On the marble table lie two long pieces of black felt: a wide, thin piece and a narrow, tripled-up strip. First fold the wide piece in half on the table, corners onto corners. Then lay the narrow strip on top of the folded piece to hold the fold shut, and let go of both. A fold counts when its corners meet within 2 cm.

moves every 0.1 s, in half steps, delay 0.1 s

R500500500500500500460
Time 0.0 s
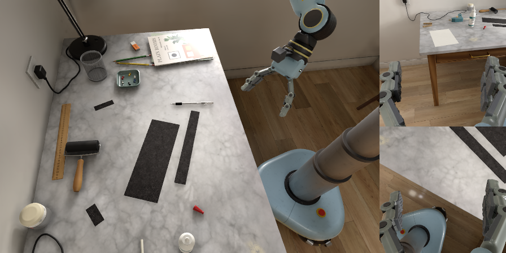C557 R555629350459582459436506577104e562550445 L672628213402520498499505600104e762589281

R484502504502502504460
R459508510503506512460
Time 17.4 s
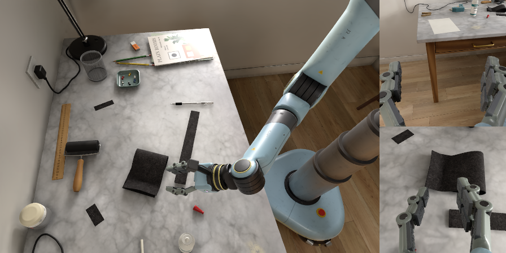C557 R495666307420557516510487599043e588625360 L672648213402520498499505600104e762609281

R531510507506494499500
hold
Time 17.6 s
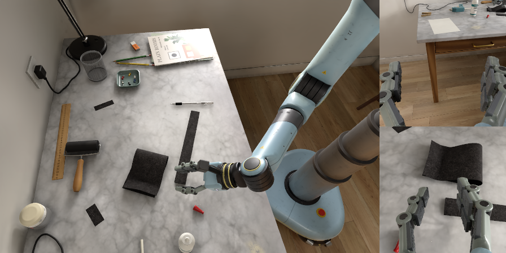C557 R500668308419557514506485599043e593628363 L672648213402520498499505600104e762609281

R500500500
hold
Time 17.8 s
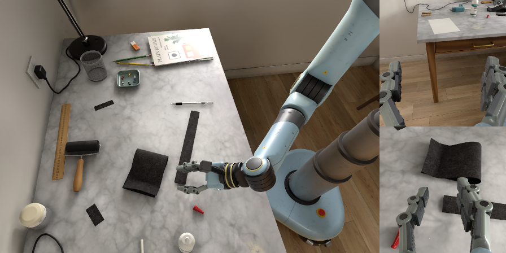C557 R501668308419557515506484598043e594628363 L672648213402520498499505600104e762609281

R500500504
R500504522504496498500
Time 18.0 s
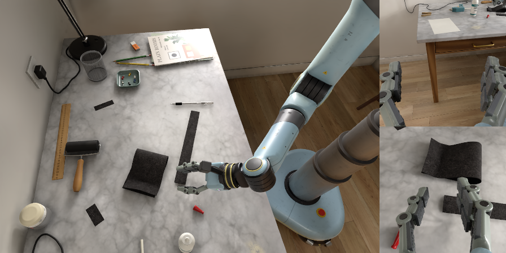C557 R501668308419557515506484598043e594628363 L672648213402520498499505600104e762609281

R500514540508494497500
R500530546510494499500
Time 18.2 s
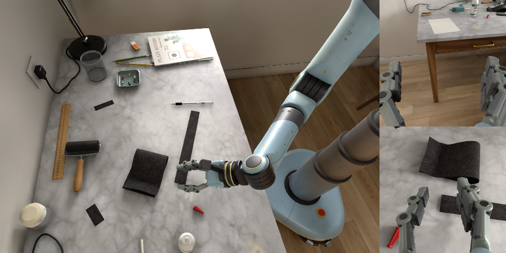C557 R501669310419558514504482598043e594628365 L672648213402520498499505600104e762609281

R502546536508496499500
R500546520
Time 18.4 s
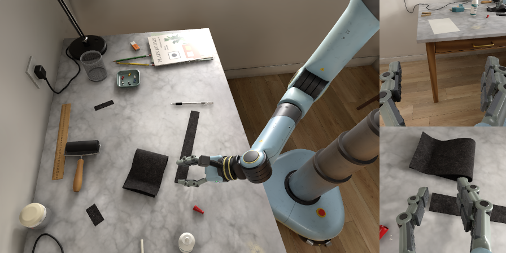C557 R501672315419557515502479598043e595629369 L672648213402520498499505600104e762609281

R499538508
R500524502
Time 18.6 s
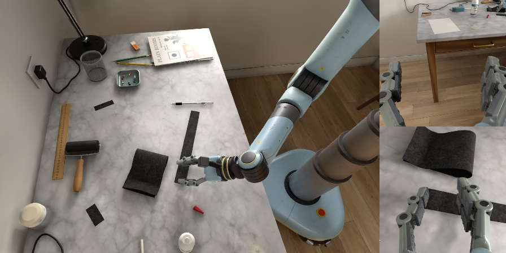C557 R501677317419557515502477597043e595629370 L672648213402520498499505600104e762609281

R502514500
R502506498
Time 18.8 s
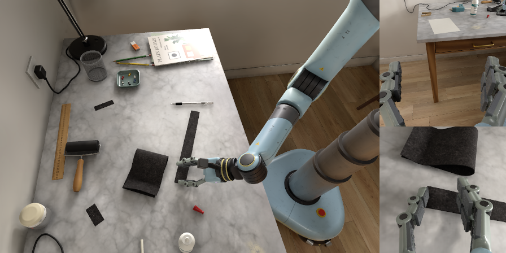C557 R501679317419557515502477597043e594629370 L672648213402520498499505600104e762609281

R500502500
hold
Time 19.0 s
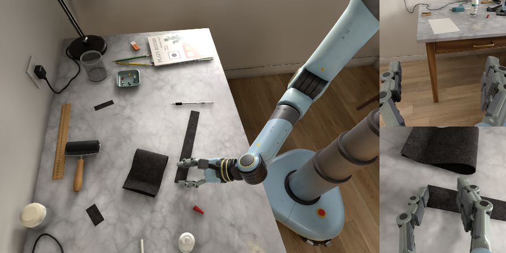C557 R501680317419557515502478597043e595629369 L672648213402520498499505600104e762609281

hold
R500500500
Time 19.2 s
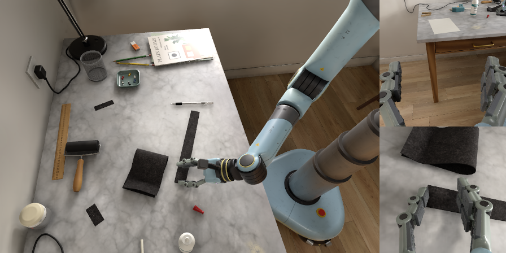C557 R501680317419557515502477597043e594629369 L672648213402520498499505600104e762609281

hold
R500502500
R500506500
R500508500
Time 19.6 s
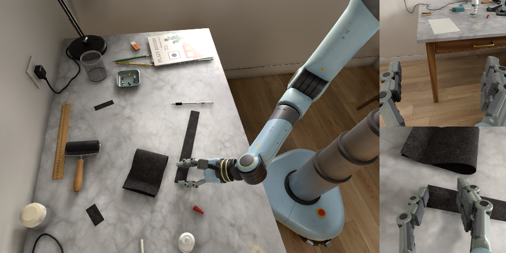C557 R501680317419557515502477597043e594629369 L672648213402520498499505600104e762609281

R500508500
R500508500
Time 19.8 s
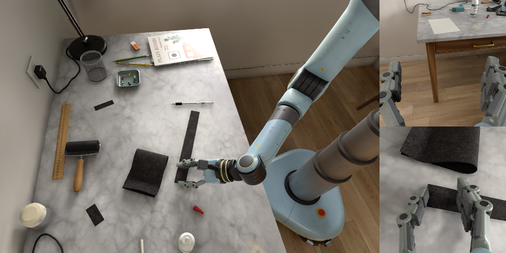C557 R501681317419557515502477597042e594629369 L672648213402520498499505600104e762609281

R500508500
R500508502
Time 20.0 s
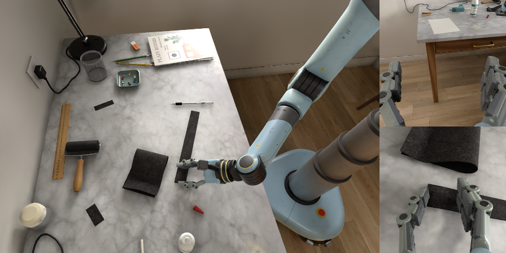C557 R501681317419557515502478597042e594629369 L672648213402520498499505600104e762609281

hold
hold
R500508502504496498490
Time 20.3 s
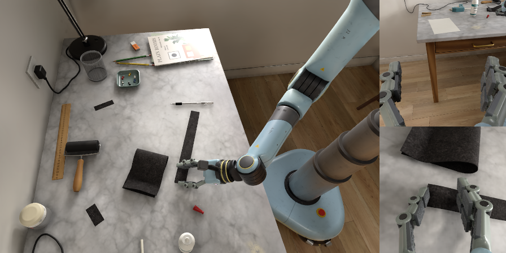C557 R501681317419557515502478597042e594629369 L672648213402520498499505600104e762609281

R500508500510494495490
R502508502510494495490
